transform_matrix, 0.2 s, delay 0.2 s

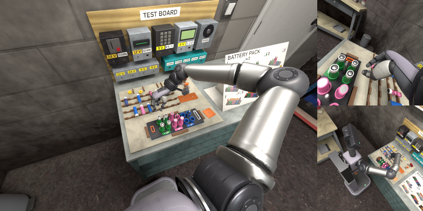R 413 -171 940, -30 15 -94, 33 94 5, 4, tips 13 27 104, 13 51 106, 5 36 62, -8 34 55. Base. Head -25 52. Camera 119 -34 1386, 56 -26 -79, -42 -91 0
matrix: -0.895 0.334 -0.297 0.413 0.301 0.941 0.153 -0.171 0.330 0.048 -0.943 0.940; gripper: 0.004; thumb: 0.013 0.027 0.104; index: 0.013 0.051 0.106; middle: 0.005 0.036 0.062; ring: -0.008 0.034 0.055
base: 0.000 0.000 0.000
head: -0.438 0.908

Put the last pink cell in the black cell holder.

matrix: -0.985 0.172 -0.008 0.444 0.171 0.985 0.031 -0.127 0.014 0.030 -0.999 0.923; gripper: 0.005; thumb: 0.013 0.027 0.105; index: 0.013 0.052 0.106; middle: 0.005 0.037 0.062
